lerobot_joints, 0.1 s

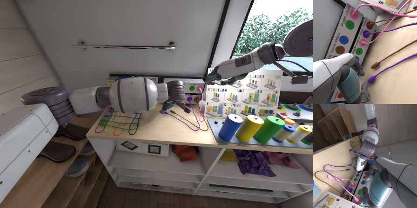R joints 149 75 -97 120 102 -49 -54, 707 -279 253, 64 -6 -77, 8 100 -1, 13, tips 24 35 134, 26 82 135, 8 54 93. L joints 119 21 -89 103 37 -89 47, 797 -47 34, 21 43 -88, -91 42 -1, 14, tips 24 -34 133, 26 -83 135, 9 -54 93. Torso joints 289. Base. Head 0 35. Camera 263 0 454, 81 0 -58, 0 -100 0
{"right_j1.pos": 148.5, "right_j2.pos": 75.3, "right_j3.pos": -96.8, "right_j4.pos": 119.7, "right_j5.pos": 101.8, "right_j6.pos": -48.5, "right_j7.pos": -53.7, "right_grip.pos": 11, "right_thumb_x.pos": 24.5, "right_thumb_y.pos": 34.5, "right_thumb_z.pos": 133.6, "right_index_x.pos": 25.6, "right_index_y.pos": 82.3, "right_index_z.pos": 135.3, "right_middle_x.pos": 8.3, "right_middle_y.pos": 54.0, "right_middle_z.pos": 92.9, "left_j1.pos": 118.8, "left_j2.pos": 21.5, "left_j3.pos": -88.8, "left_j4.pos": 103.0, "left_j5.pos": 37.3, "left_j6.pos": -89.5, "left_j7.pos": 47.3, "left_grip.pos": 12, "left_thumb_x.pos": 23.9, "left_thumb_y.pos": -34.3, "left_thumb_z.pos": 133.1, "left_index_x.pos": 25.8, "left_index_y.pos": -82.7, "left_index_z.pos": 135.2, "left_middle_x.pos": 8.7, "left_middle_y.pos": -54.2, "left_middle_z.pos": 92.6, "t1.pos": 288.8, "forward.pos": 0.0, "left.pos": 0.0, "turn_left.pos": 0.0, "pan.pos": -0.1, "tilt.pos": 35.5}

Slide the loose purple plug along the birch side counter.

{"right_j1.pos": 148.5, "right_j2.pos": 75.2, "right_j3.pos": -96.8, "right_j4.pos": 119.7, "right_j5.pos": 101.7, "right_j6.pos": -48.5, "right_j7.pos": -53.7, "right_grip.pos": 11, "right_thumb_x.pos": 24.7, "right_thumb_y.pos": 33.6, "right_thumb_z.pos": 133.0, "right_index_x.pos": 25.0, "right_index_y.pos": 82.2, "right_index_z.pos": 135.7, "right_middle_x.pos": 8.3, "right_middle_y.pos": 54.0, "right_middle_z.pos": 92.8, "left_j1.pos": 118.7, "left_j2.pos": 21.5, "left_j3.pos": -89.1, "left_j4.pos": 103.0, "left_j5.pos": 37.1, "left_j6.pos": -89.2, "left_j7.pos": 47.5, "left_grip.pos": 12, "left_thumb_x.pos": 24.0, "left_thumb_y.pos": -34.4, "left_thumb_z.pos": 133.0, "left_index_x.pos": 25.8, "left_index_y.pos": -82.7, "left_index_z.pos": 135.2, "left_middle_x.pos": 8.7, "left_middle_y.pos": -54.1, "left_middle_z.pos": 92.6, "t1.pos": 288.8, "forward.pos": 0.0, "left.pos": 0.0, "turn_left.pos": 0.0, "pan.pos": -0.1, "tilt.pos": 35.5}
